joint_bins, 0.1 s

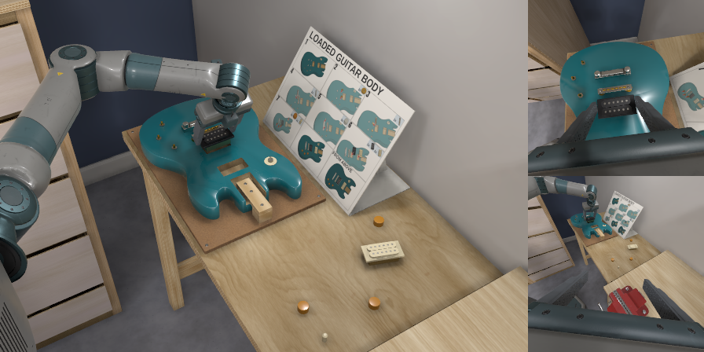R joints 75 37 -37 115 -79 86 -1, 551 -69 368, 14 73 -67, 98 -21 -3, 128. L joints 49 87 -53 96 -115 102 125, 403 755 98, -22 41 -89, 88 47 0, 88. Torso joints 695. Base. Camera 491 -440 1101, 2 72 -70, 100 -4 -1

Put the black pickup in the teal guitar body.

128 128 128 128 128 128 128 255 127 128 128 128 128 127 128 156 128 128 128 128
